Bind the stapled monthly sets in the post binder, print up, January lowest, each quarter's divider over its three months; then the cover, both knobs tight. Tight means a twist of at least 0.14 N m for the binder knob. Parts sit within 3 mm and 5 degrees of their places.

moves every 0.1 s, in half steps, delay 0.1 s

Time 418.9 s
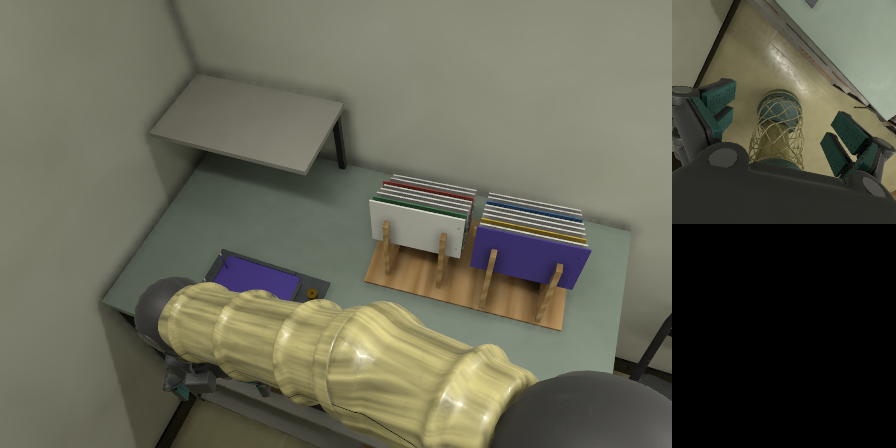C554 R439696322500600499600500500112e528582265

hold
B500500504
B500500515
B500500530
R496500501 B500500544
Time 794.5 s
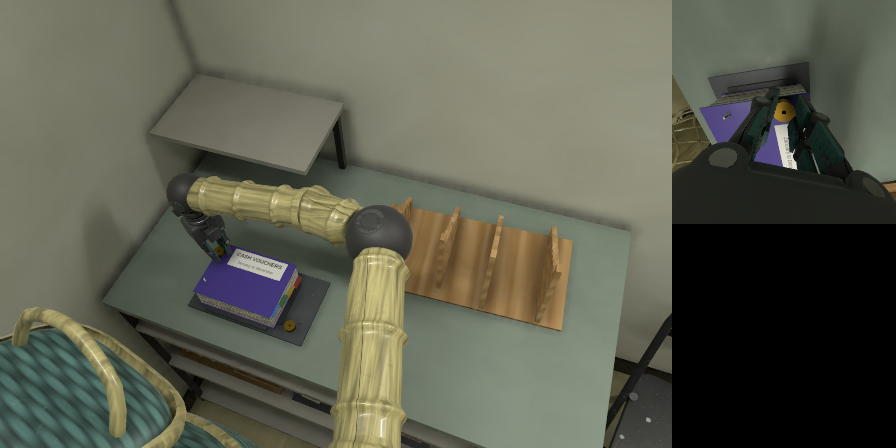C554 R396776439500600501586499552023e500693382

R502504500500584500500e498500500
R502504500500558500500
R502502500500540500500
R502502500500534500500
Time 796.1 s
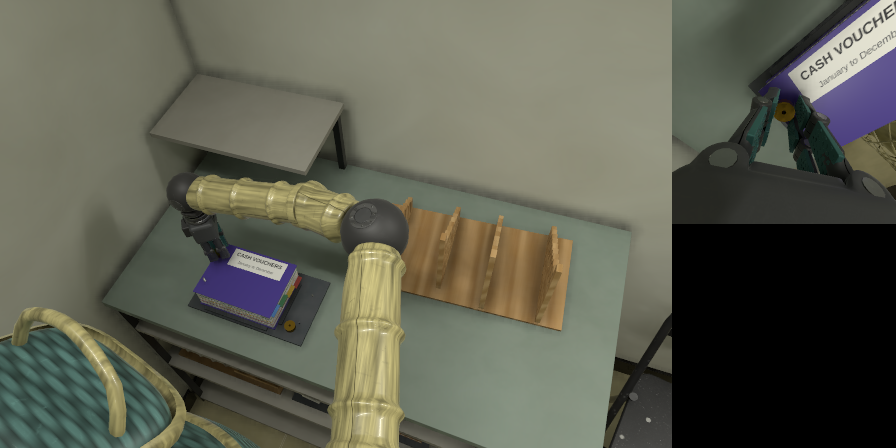C554 R396776439501600500522500402023e498688382

R500500500500500500500
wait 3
R500500500500500500515
hold
hold
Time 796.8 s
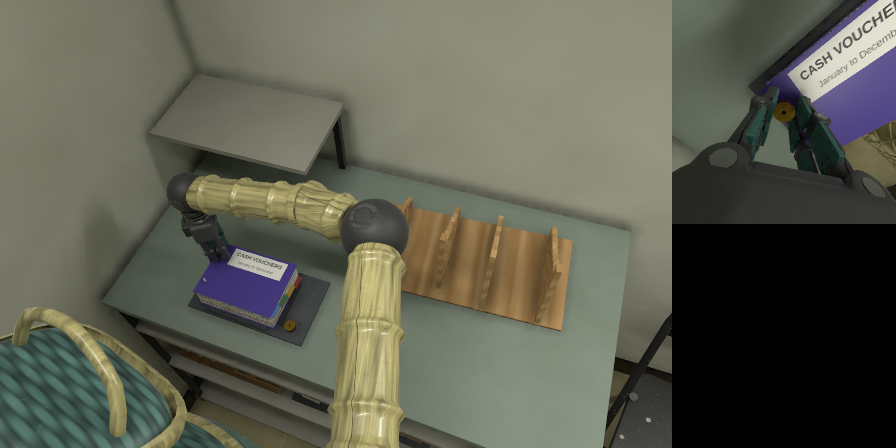C554 R396776439501600500521500402039e498688382

hold
R500500500500496500500
R500500500500466500500
R502502500500426500500e506506499
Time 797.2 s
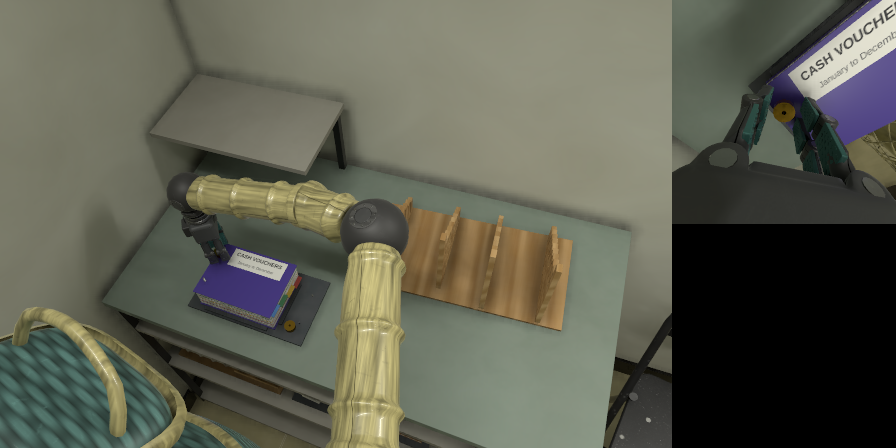C554 R396776439500600500532500405038e498688382

R502502500502406498500e508512499
R500500500500400498500e506514499
R498498500500398498500e504510499
R498500500500398498500e502510500
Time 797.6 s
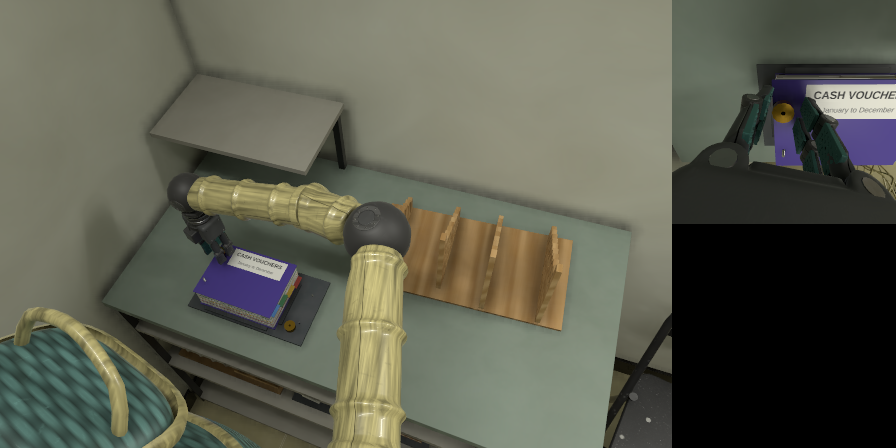C554 R396776439500600501588500452038e499691382

R500502498500398498500
R500500500500398498500e500502500
R500500500500398498500e504512499
R500500500500398498500
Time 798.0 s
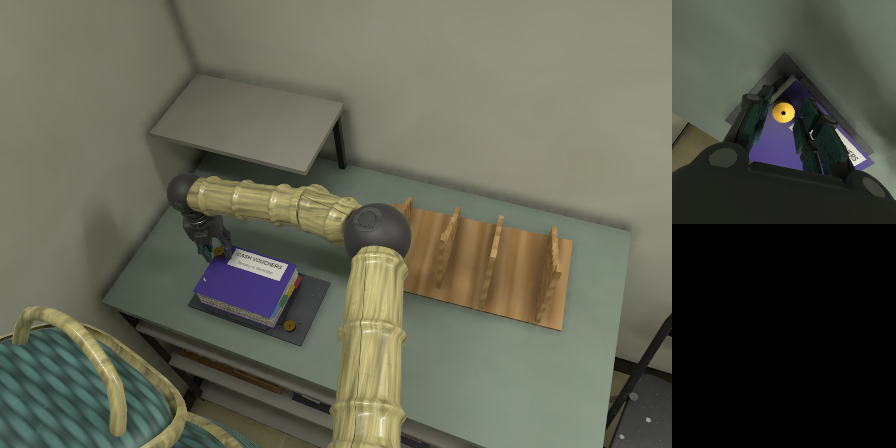C554 R396777439501600501593499537038e499693382

R500500500500398498500e504508499
R500498498500398500500
R500500498500398498500e506508499
R502498500500398498500
